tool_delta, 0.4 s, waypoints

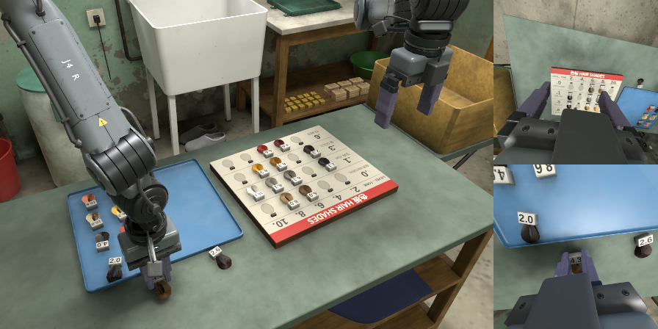R -163 635 455, 0 100 -1, 87 0 49, 23. L 294 379 630, 0 100 0, -90 0 -45, 94. Base. Camera 1461, 1 62 78, 100 -1 0

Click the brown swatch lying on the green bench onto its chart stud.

R521560462500501555477 L500500500 B500500500
